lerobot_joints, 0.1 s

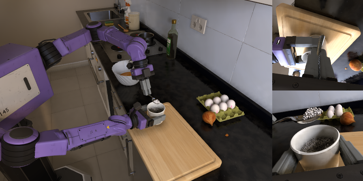R joints 79 -14 68 51 133 -16 -30, 597 299 73, 52 84 -17, 85 -53 0, 81. L joints 121 77 62 107 78 77 150, 533 340 143, 34 -24 -91, 59 81 0, 7. Torso joints 790. Camera 787 -324 671, -34 73 -59, 91 41 -2
{"right_j1.pos": 78.8, "right_j2.pos": -13.9, "right_j3.pos": 68.4, "right_j4.pos": 51.1, "right_j5.pos": 133.4, "right_j6.pos": -16.2, "right_j7.pos": -29.9, "right_grip.pos": 86, "left_j1.pos": 121.0, "left_j2.pos": 77.3, "left_j3.pos": 61.8, "left_j4.pos": 107.2, "left_j5.pos": 78.4, "left_j6.pos": 77.3, "left_j7.pos": 149.7, "left_grip.pos": 7, "t1.pos": 789.5}

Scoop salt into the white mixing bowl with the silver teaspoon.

{"right_j1.pos": 78.7, "right_j2.pos": -14.0, "right_j3.pos": 68.4, "right_j4.pos": 51.0, "right_j5.pos": 133.5, "right_j6.pos": -16.2, "right_j7.pos": -29.9, "right_grip.pos": 76, "left_j1.pos": 123.8, "left_j2.pos": 86.9, "left_j3.pos": 62.5, "left_j4.pos": 111.9, "left_j5.pos": 76.5, "left_j6.pos": 80.4, "left_j7.pos": 146.1, "left_grip.pos": 4, "t1.pos": 789.5}
